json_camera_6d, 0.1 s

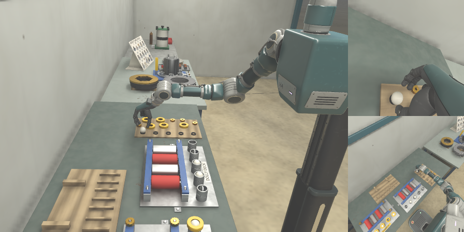R -155 40 1393, -5 91 42, -89 -23 39, 40, tips 15 19 124, 24 74 125, 6 74 125, -10 41 66, -21 39 59. Base. Camera 693, 5 -90 -42
{"arm": {"position": [-0.155, 0.040, 1.393], "rotation": [-0.454, 0.355, -0.817, -0.890, -0.232, 0.393], "gripper": 0.040, "thumb": [0.015, 0.019, 0.124], "index": [0.024, 0.074, 0.125], "middle": [0.006, 0.074, 0.125], "ring": [-0.010, 0.041, 0.066], "little": [-0.021, 0.039, 0.059]}, "base": [0.000, 0.000, 0.000]}

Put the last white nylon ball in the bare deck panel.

{"arm": {"position": [-0.156, 0.056, 1.401], "rotation": [-0.454, 0.355, -0.817, -0.890, -0.233, 0.393], "gripper": 0.033, "thumb": [0.015, 0.025, 0.124], "index": [0.024, 0.069, 0.125], "middle": [0.006, 0.069, 0.125], "ring": [-0.010, 0.041, 0.065], "little": [-0.021, 0.039, 0.059]}, "base": [0.000, 0.000, 0.000]}
